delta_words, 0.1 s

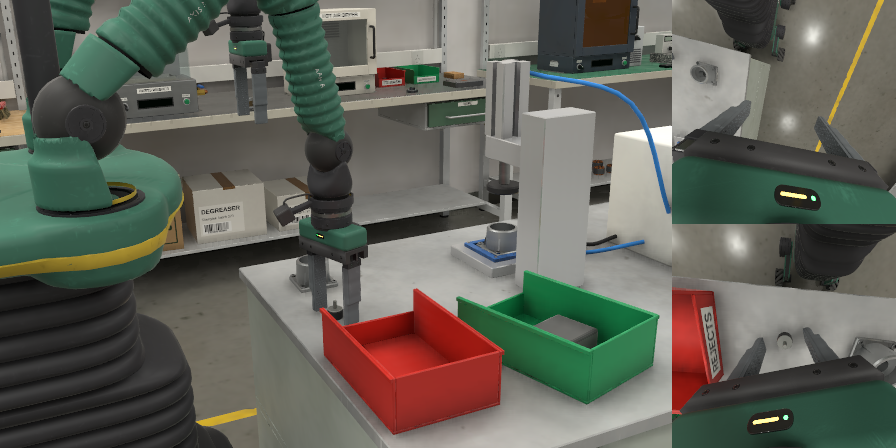R -20 485 1065, 0 100 0, -66 0 75, 66. L -179 231 1469, 0 100 0, -40 0 92, 110. Base. Camera 1341, -1 31 95, 100 4 0

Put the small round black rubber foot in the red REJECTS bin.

R right 0 close 40 L right 0 B500500500
